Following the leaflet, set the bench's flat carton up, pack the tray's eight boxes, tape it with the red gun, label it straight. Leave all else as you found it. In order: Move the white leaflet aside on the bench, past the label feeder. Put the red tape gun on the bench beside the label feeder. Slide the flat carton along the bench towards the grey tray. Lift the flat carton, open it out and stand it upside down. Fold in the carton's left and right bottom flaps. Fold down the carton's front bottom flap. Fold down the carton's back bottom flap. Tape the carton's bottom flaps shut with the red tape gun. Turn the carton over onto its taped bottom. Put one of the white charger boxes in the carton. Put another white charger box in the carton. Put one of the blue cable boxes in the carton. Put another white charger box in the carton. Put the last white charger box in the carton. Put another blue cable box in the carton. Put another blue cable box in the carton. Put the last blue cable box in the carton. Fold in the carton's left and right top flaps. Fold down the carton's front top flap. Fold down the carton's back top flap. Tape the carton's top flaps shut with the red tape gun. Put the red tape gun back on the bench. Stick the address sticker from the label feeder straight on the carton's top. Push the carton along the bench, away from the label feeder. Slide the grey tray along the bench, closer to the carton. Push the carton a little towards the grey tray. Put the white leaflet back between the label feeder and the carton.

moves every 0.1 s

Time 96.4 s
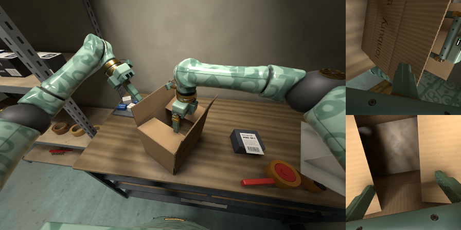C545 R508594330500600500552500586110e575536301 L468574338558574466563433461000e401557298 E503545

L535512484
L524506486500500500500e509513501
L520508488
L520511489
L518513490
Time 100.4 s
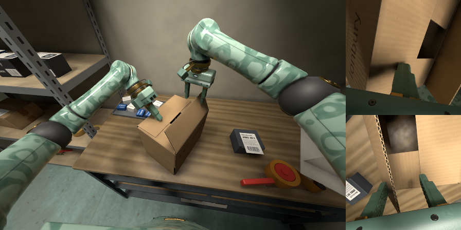C545 R518575345501600500414501551056e574540302 L485589329558574466563433461000e408572296 E503545

R479514511
R481518509
R484521507
R487523505
R490523504
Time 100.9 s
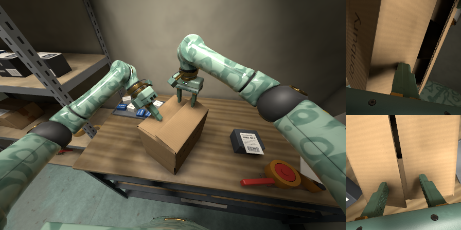C545 R511585350501600500414501551055e564546303 L485589329558574466563433461000e408572296 E503545

R493520502
R496515501 L502502499
R498509500 L502494499
L503485497501500502500
L506484492509498509500e500488506
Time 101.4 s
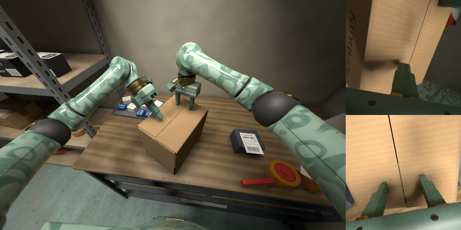C545 R509589350500600500414500551055e563550302 L486585328556576467565435460000e408570297 E503545

L509488486518496517500e501484507
L511491483522495521500e505477510
L511493485521496521500e510473513
L506496491513497513500e508481509
L502499497505499505500
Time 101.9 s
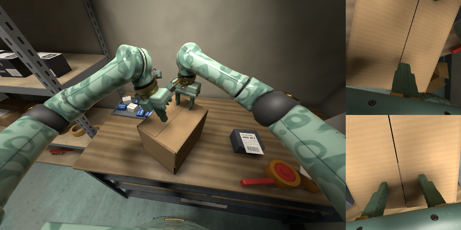C545 R509589350500600500414500551055e563550303 L491582321531595498582472451000e411560302 E503545

hold
hold
hold
hold
L500499500500500500540
L500499500500500500540
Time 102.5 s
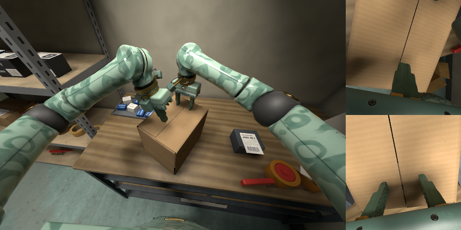C545 R510589350500600500414500551055e563550302 L491582321531595498582472450000e411559302 E503545

L500500500500500500540
L500500500500500500522
hold
hold
L500503501504501506500
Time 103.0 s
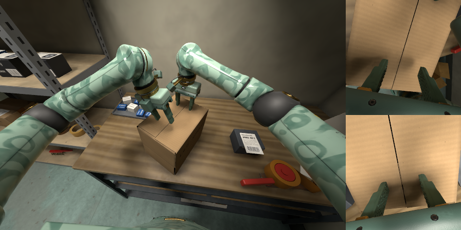C545 R510589350500600500414500551055e563550302 L491582321531595498582472450055e411559302 E503545

L501507502510504516500
L502510502512505519500
L501513502509504514500
L499515501505502507500
L499514500
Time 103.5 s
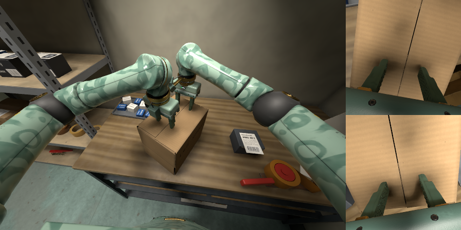C545 R509589350500600500414500551055e563550302 L491588322508599511582500443055e418553306 E503545

R500496499 L500510500
R500481499 L500505500
R511472491
R529476478501503501500
R545489468501505502500
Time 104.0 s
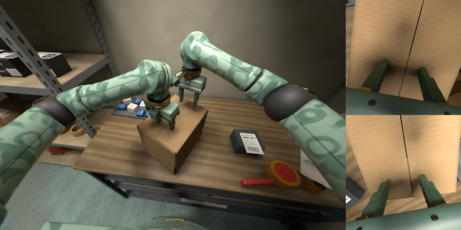C545 R515581346500600501415499553055e572545302 L491590322508599512582500443055e418555305 E503545

R552501462500507502500e566506481
R552509461499507501500
R551513460499508501500
R551516460499510501500
R551520461499511501500
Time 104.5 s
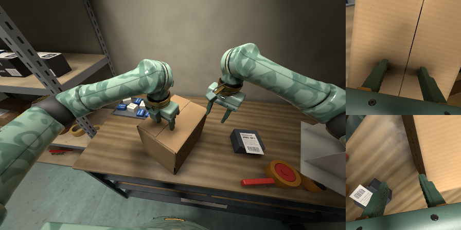C545 R542585326496600504423495564055e604549288 L491590322508599512582500443055e418555305 E503545

R550523461499513501500
R548526462498515500500
R547529462498518500500e538511447
R546531463498520500500
R546532463498522499500
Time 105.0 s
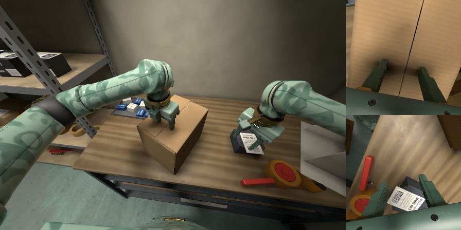C545 R567599307496600503445495583055e626554261 L491590322508599512582500443055e418555305 E503545

R546532464498524499500
R547531464498525499500
R547528464498524498500
R543523467498522498500
R534517474498517498500
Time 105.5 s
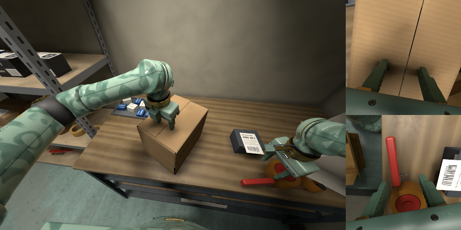C545 R591615289499600501485499599055e636545232 L491590322508599512582500443055e418555305 E503545

R521510484499511499500
R509504493
hold
hold
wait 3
R500500501
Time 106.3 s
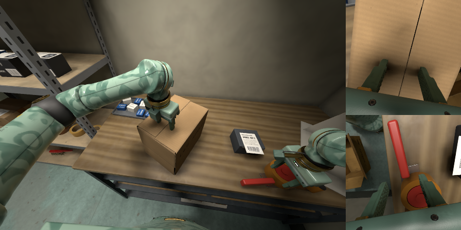C545 R597618285500600500495500600055e637542227 L491590322508599512582500443055e418555305 E503545

hold
hold
hold
R496500499500502500500
R493500497500503500500
R494500498
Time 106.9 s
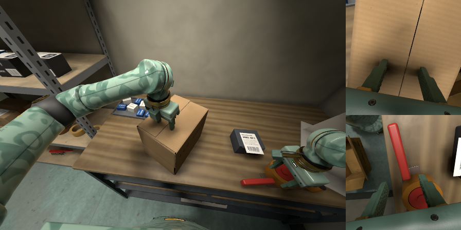C545 R595618284500600501498499600055e637542227 L491590322508599512582500443055e418555305 E503545

hold
hold
hold
R497508500499500506500 L500504500
R495516500499499513500 L500505500
R494523500499499519500
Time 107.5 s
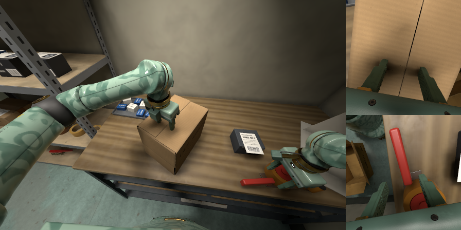C545 R594621284491600499497501600055e637542227 L491590322508599512582500443055e418555305 E503545

R494526501500499523500
R494529501500499522500
R496530501500499518500
R497528501500500511500
R499524500501500505500
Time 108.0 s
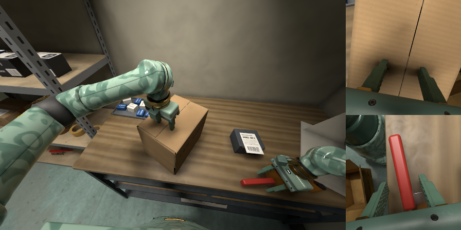C545 R591636285459591498496500600055e636546229 L491590322508599512582500443055e417555305 E503545

R499518500
R500513500
R500507500
hold
hold
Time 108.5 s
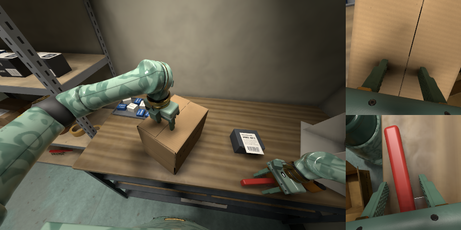C545 R591642284458591499495499600055e636549230 L491590322508599512582500443055e418555305 E503545

hold
R500499501500500500460
R500499501500500500460
R500500500500500500460
R500500500500500500478
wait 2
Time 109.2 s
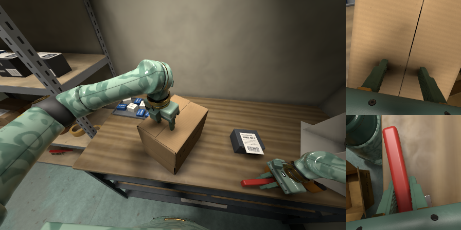C545 R591642285458591498495500600022e636549230 L491590322508599512582500443055e418555305 E503545

R500491500 L500505500
R500475500 L500506500e501508498
R497457507501501501500
R490443516501502504500
R482440527503504508500 L499506501
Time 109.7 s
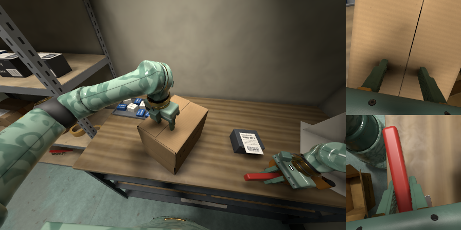C545 R589627287455589500497499600022e637543227 L491590322508599512582500443055e418556305 E503545

R474445539505505511500
R470451546506506514500
R469453549507507516500
R469452550507508516500
R469452550507508517500
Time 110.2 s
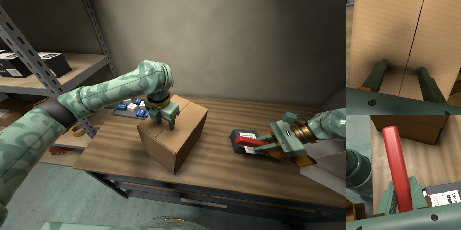C545 R574600310434574514511490599022e636547235 L491590322508599512582500443055e418556305 E503545

R470453550508508517500
R471452552508508518500e492512530
R471452552508508519500e490512532
R471452552509508521500e488514531
R472452552509509522500e485516532
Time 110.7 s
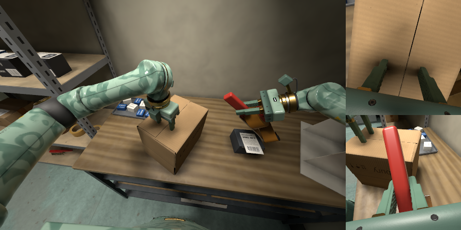C545 R558575336415543532528485595022e631555251 L491590322508599512582500443055e418556305 E503545

R473451552509509522500
R472451552508509523500e474527536
R472451552508508525500e465534538
R472451551508508526500e457536539
R472450550507509526500e451531539
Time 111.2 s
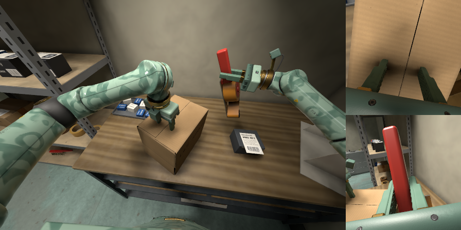C545 R543549363411498546546488588022e614569271 L491590322508599512582500443055e418556305 E503545

R472452548506509527500
R471452547506508527500e435519538
R475474538504506523500e438518527
R483510523502504515500
R491538509500503508500e465530494
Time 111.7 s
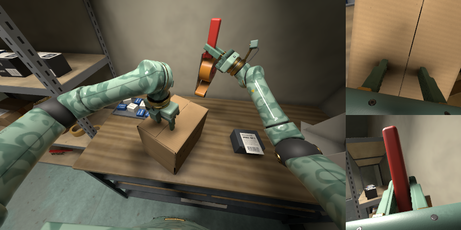C545 R531532382424461552556502583022e585580286 L491590322508599512582500443055e418556305 E503545

R495546499498502504500e476530487
R493536492e488524486
R490518487498500501500
R489505486498499501500
R491499488499499501500 L500506500
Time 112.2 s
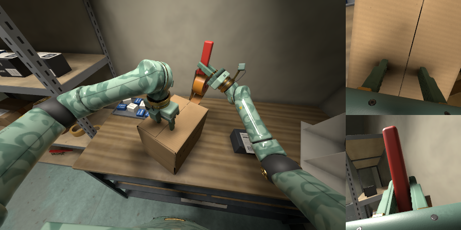C545 R527549379428458556558509581022e579592280 L491590322508599512582500443055e418556305 E503545

R494499493
R497499497
R498500499499500501500
hold
hold
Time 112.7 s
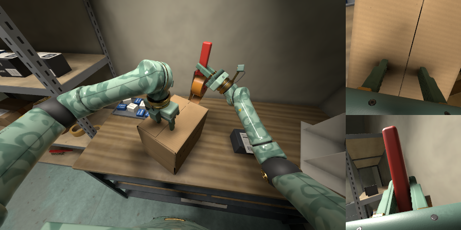C545 R525549377428458555558507581022e580593278 L491590322508599512582500443055e418556305 E503545

R498500498
R496500496
hold
hold
R499499499
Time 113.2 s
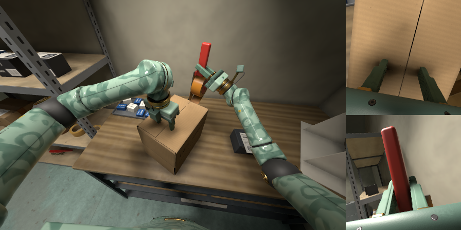C545 R524549376428458555558507581022e580594278 L491590322508599512582500443055e418556305 E503545

hold
hold
R497499497
R495499494497499502500
R495495495
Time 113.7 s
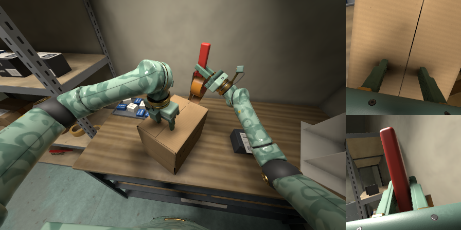C545 R523549374428458555558507581023e580594277 L491590322508599511582500443055e418556305 E503545

R497490497
R497484497499500502500
R496482496500500501500
R495480494501500500500
R494480493501500499500
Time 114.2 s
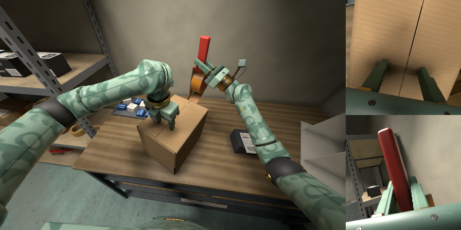C545 R522542372427458554558504581023e582592278 L491590322508599511582500443055e418556305 E503545

R493480492501500499500
R493481492502499499500
R494481492503500499500
R493482491505500497500e507492504
R490488486507500495500e506495501
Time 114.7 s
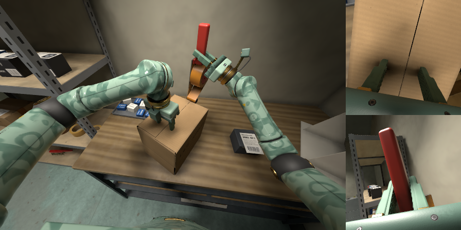C545 R519532368425458551558496581022e586588280 L491590322508599512582500443055e418556305 E503545

R487494482508499494500e504500498
R490498487506500496500e501502498
hold
hold
hold
hold
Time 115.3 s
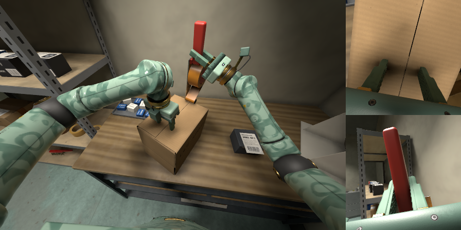C545 R515531363423458548558486581022e587588279 L491590322508599512582500443055e418556305 E503545

R500501500
R500502500
R500502500
hold
hold
R500501501
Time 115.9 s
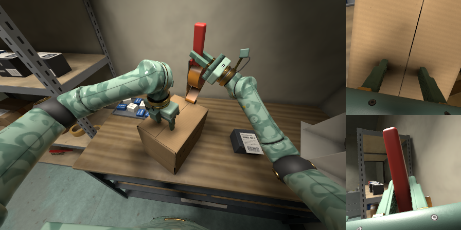C545 R515532363423458548558486581022e587589279 L491590322508599512582500443055e418556305 E503545

R500503501
hold
R499504500
hold
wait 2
R497503497502499499500
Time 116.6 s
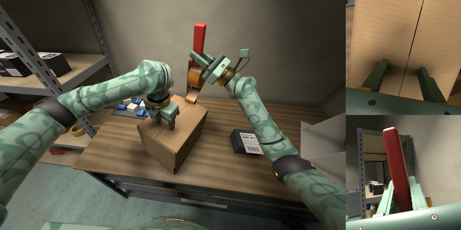C545 R515532363423458548558486581022e586589279 L491590322508599512582500443055e418556305 E503545

R494503493503499497500
R491503489504500497500
R489503486504500497500
R485504481504500497500
R482504476505500497500
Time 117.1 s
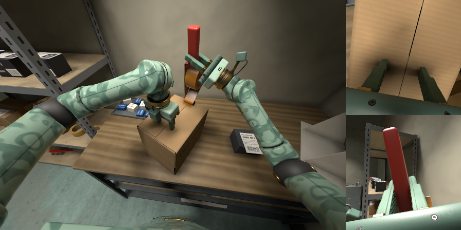C545 R509532355420459544557476579022e587591277 L491590322508599512582500443055e418556305 E503545

R480504473504499497500
R482503475503499498500
R489503484
R495502494
hold
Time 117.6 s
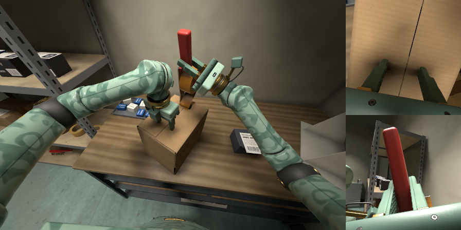C545 R504533346419459542555470578022e589592275 L491590322508599512582500443055e418556305 E503545

R499502501500500500500
R500502500500500500500
R500502500 L500505501500500500460
R497503497 L498499502499500500460
R495503495500500499500 L493492505499500500460
R494503492501500499500 L482487513498500496480
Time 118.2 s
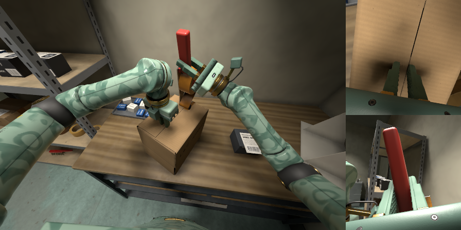C545 R502533345419460542555469577022e589591275 L490589323508599511582500443013e417555305 E503545

R493503489501500499500 L473486522496500491500
R489504485502500498500 L475491534494500489500e482514490
R485505481504499497500e508496498 L485494545494500489500e499514496
R483507476506499496500e510494499 L501498548494500489500e516511503
R480509471507500495500e508497498 L514499546494500489500e529506508
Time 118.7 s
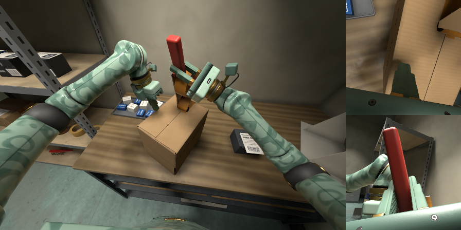C545 R496534337416461539553460574022e593589275 L481584342526597501580479444000e413559303 E503545

R477511466508500494500e499505496 L526500542495500489500e541502511
R477512467507499494500 L531501537496500490500e545498511
R485509479504499497500 L523501522498500494500e531498506
L510501508500500498500
hold
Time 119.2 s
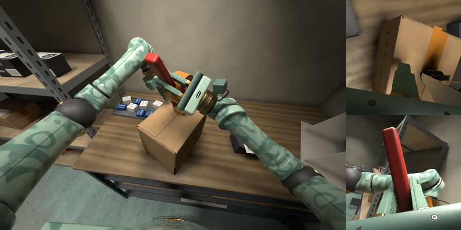C545 R488537325413464534549446568022e591592273 L491585357539592493576464446000e429559306 E503545

R499502499
hold
hold
hold
L500499499 B494504500
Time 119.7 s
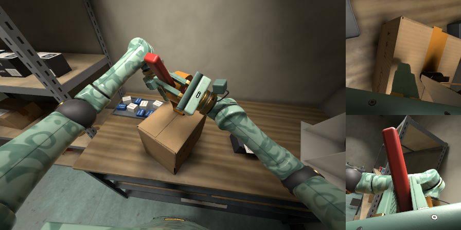C545 R488537324413464534549446568022e591593273 L492585357539592494576464446000e429559306 E503545

B484510500
B474516500
B466522500
B461525500
B460525500
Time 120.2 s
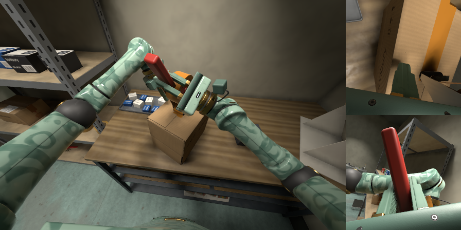C545 R488537324413464534549446569022e591593273 L492585357539592494576464446000e429559306 E503545

B463523501
B469519500
B479513500
B490507500
hold
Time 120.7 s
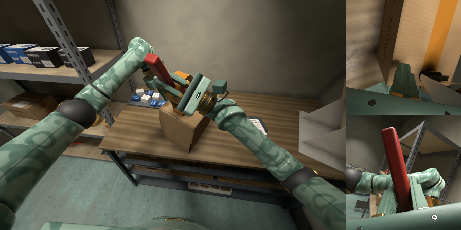C545 R488537324413464534549446569022e591593273 L492584357539592494576465446000e429559307 E503545

R502502503
hold
hold
hold
hold
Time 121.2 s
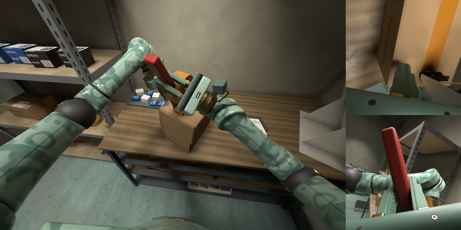C545 R488537324413464534549446568022e591593273 L492585357539592494576464446000e429559307 E503545

R491505487505500497500 L501506501
R482510474509501494500 L501512502500501500500
R478513468510501493500 L501514501
R477514468509500493500 L500511500
R478515469509499494500 L500507500
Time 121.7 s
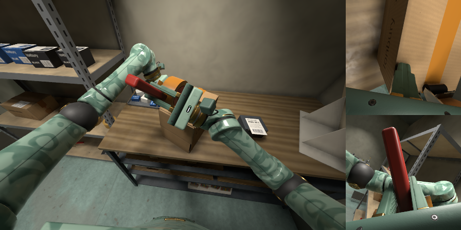C545 R480542313410469530543431558022e584599269 L492589357539592494576464445000e430561306 E503545

R480516471509499494500 L500507500
R483516476507499495500 L500507500
R486514480506500495500
R486513481510500493500
R486516480514500490500e497502498
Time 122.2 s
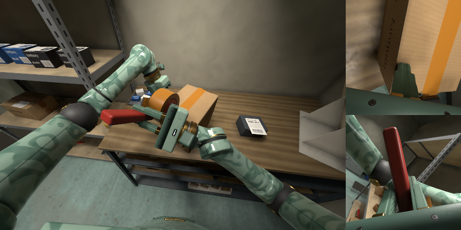C545 R471551300407475525535419546022e579605264 L492590358539592494575464445000e430562306 E503545

R485523479516499489500e500501498
R485528479516499488500e503501498
R487533483515499489500
R490535486515500489500
R494536490514500489500
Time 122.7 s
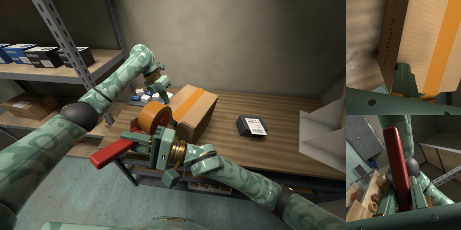C545 R463566290403487520518404522022e580605262 L492590358539592494575464445000e430562306 E503545

R497532494513500490500
R499520499509499494500
R501507502
hold
hold
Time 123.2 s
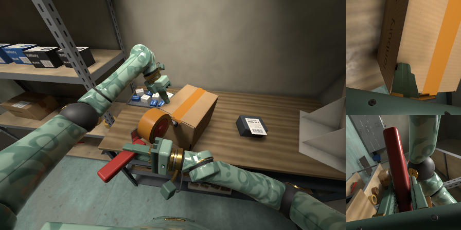C545 R463576289402493518509401510022e584603263 L492590357539592494575464445000e430562306 E503545

hold
R501500502501500499500
R502500504
hold
hold
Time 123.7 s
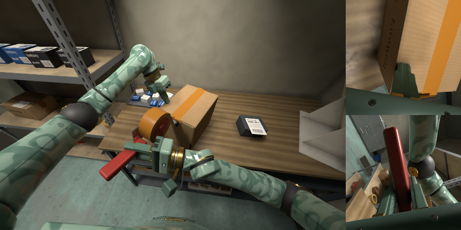C545 R463576290402493518509401510022e585602264 L492590357539592494575464445000e430562306 E503545

R500499500502500499500
hold
hold
R501500502
R502500503
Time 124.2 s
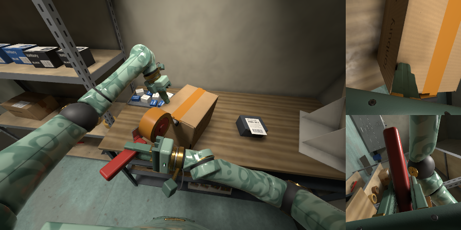C545 R464576290402493518508401509022e585602264 L492590358539592494575464445000e430562306 E503545

hold
hold
hold
R501499502
R502499503
hold
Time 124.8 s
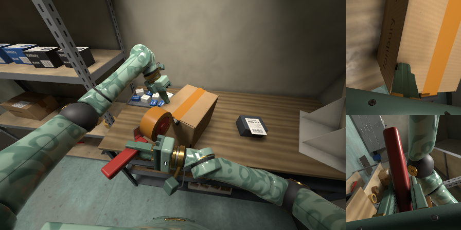C545 R464576291402493518509401510022e586601265 L492590358539592494575464445000e430562306 E503545

R501500502
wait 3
R501500502
R501500503
R501501503
R502504502
R502508502
R502511503
R501514503
